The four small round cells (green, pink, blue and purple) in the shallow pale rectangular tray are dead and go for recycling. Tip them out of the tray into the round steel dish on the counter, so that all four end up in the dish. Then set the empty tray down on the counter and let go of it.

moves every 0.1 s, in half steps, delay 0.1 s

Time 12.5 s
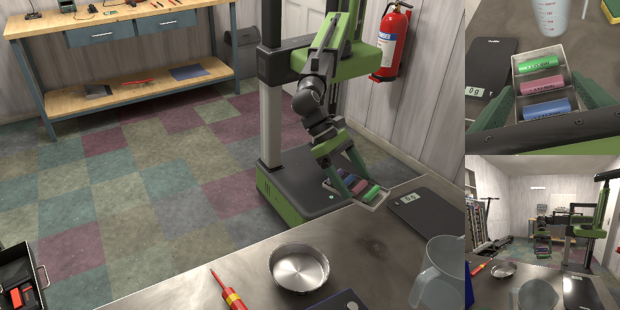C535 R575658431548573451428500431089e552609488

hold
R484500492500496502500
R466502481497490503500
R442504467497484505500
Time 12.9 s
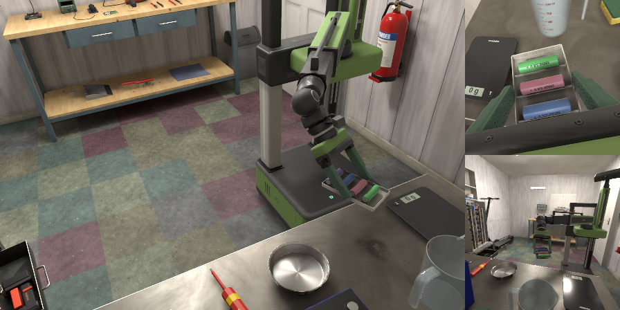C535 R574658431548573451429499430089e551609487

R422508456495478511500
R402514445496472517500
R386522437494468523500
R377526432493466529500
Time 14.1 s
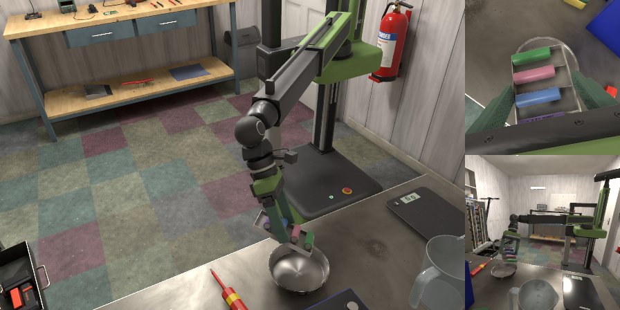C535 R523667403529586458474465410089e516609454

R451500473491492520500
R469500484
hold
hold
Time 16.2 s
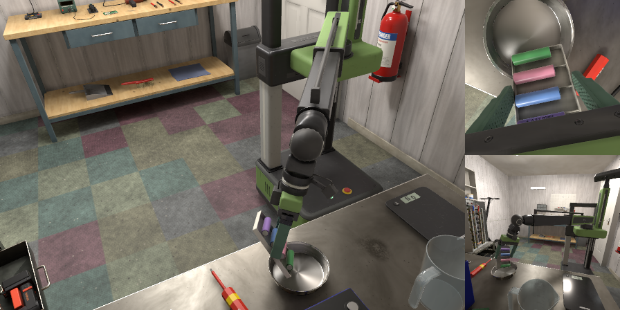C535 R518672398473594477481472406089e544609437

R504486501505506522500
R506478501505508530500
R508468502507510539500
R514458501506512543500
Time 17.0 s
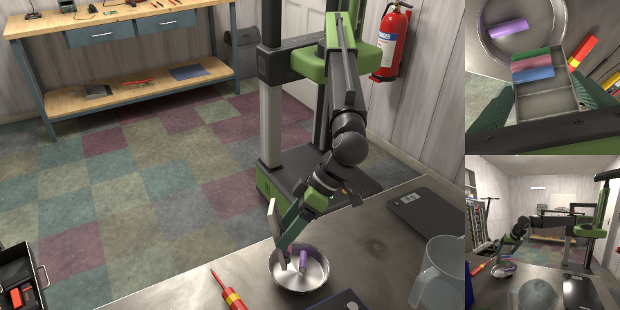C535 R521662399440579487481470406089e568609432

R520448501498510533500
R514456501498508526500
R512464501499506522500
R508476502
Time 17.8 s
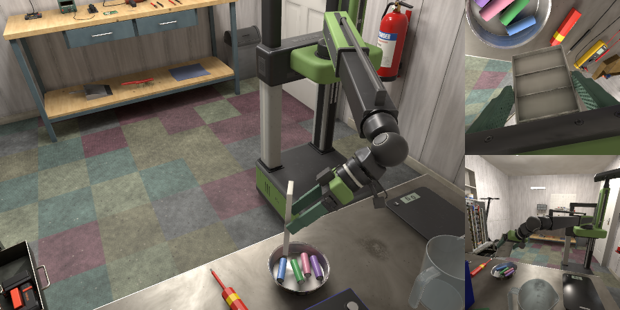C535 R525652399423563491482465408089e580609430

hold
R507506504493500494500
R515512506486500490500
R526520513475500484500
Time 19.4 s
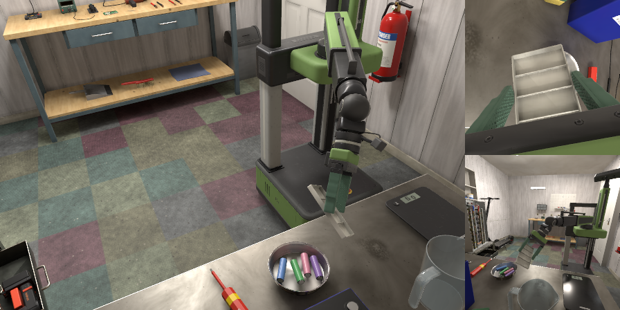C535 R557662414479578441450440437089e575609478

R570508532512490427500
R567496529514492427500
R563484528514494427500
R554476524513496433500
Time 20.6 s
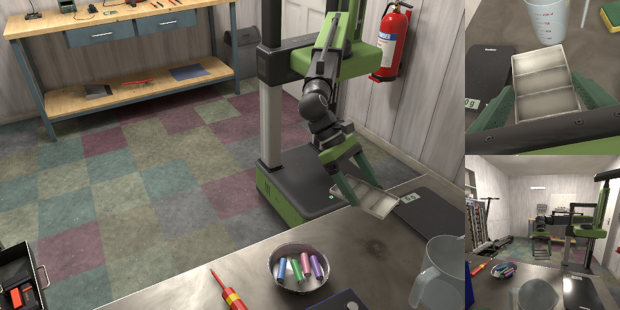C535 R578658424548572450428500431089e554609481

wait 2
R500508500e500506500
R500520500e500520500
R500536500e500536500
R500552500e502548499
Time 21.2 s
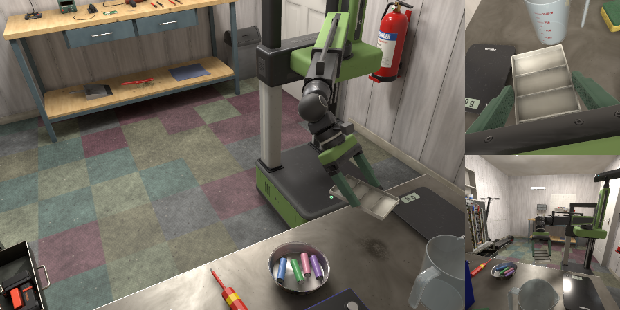C535 R578659424548573450428500431089e554610481

R500568500e505556497
R500574500e505560495
R500570500e503560497
R500568500e502560499
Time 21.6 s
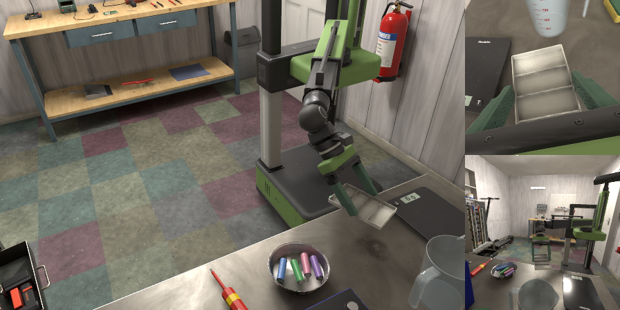C535 R578669424547574451428500431089e555621480

R500568500e502560500
R500568500e500560500
R500568500e502560499
R500566500e500560500
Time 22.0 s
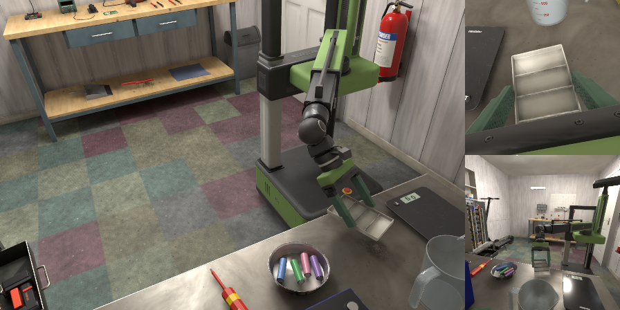C535 R578679424547574451428500431089e555631480

R500566500e500560500
R500560500e497560503
R500548500e497554505
R500530500e497536505
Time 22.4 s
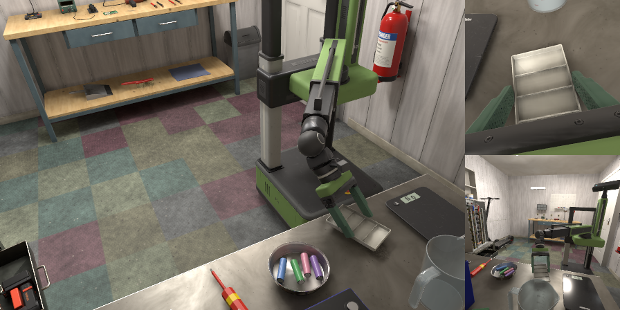C535 R578689424547573451428500431089e554641480

hold
hold
hold
R500500500500500500521
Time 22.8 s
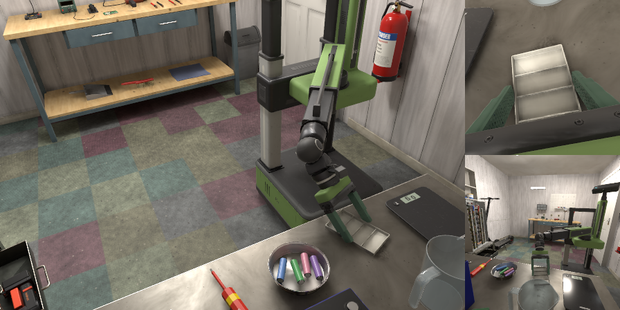C535 R578692424548572450428500431089e554643481

hold
hold
hold
hold
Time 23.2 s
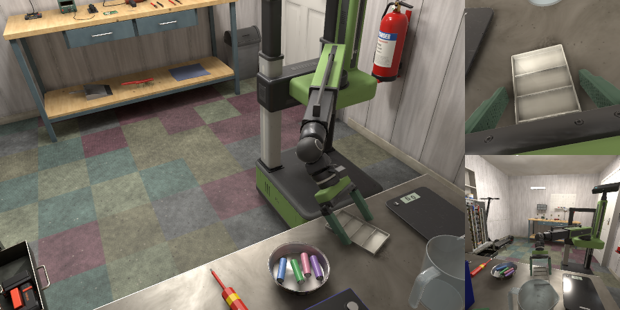C535 R578692424548572450428500431110e554643481

R500490500495500497500
R500478500490500491500
R498458501483500484500
R498440501477500476500
R495426505472500472500
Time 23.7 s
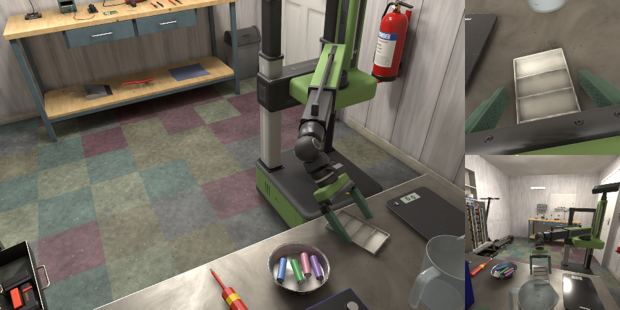C535 R578688424552567446428500431110e551643484

R492418508468500469500
R489412512468500469500
R486410515468500469500
R484418515472500472500
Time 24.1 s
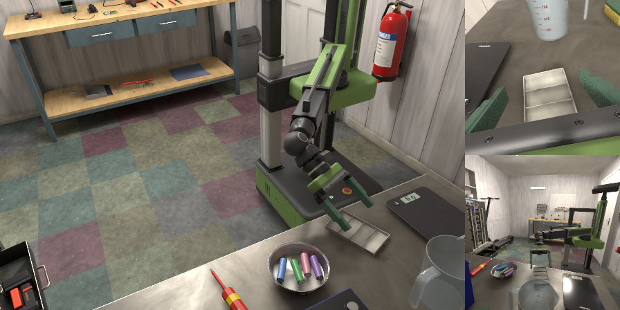C535 R577676425561548437428500431110e545643492

R486430515477500478500
R489450510483500484500
hold
hold
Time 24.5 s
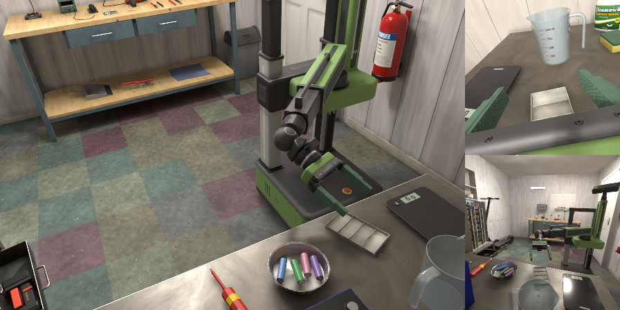C535 R575666427565534432428500431110e542643495

hold
hold
hold
hold
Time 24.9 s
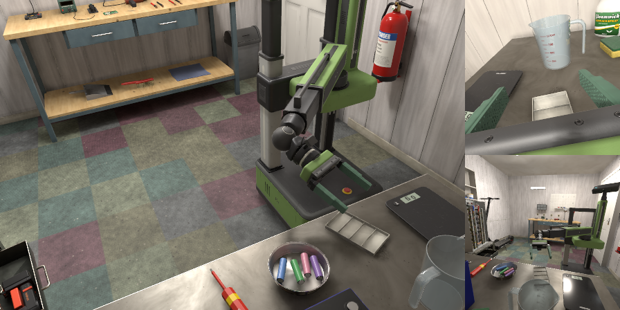C535 R575664428566532432428500431110e541643496

hold
hold
hold
hold
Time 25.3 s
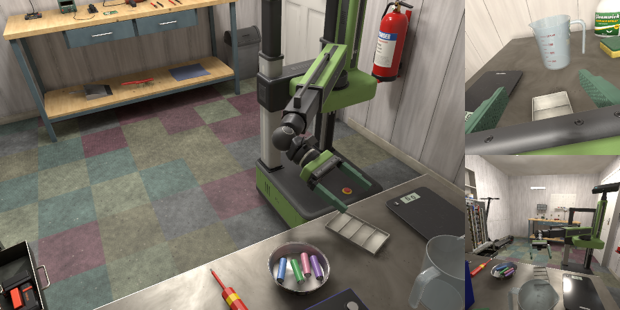C535 R575664428566532432428500431110e541643496

hold
hold
hold
hold
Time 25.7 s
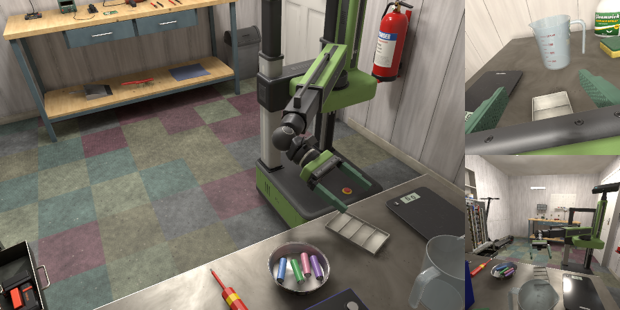C535 R575664428566532432428500431110e541643496

done
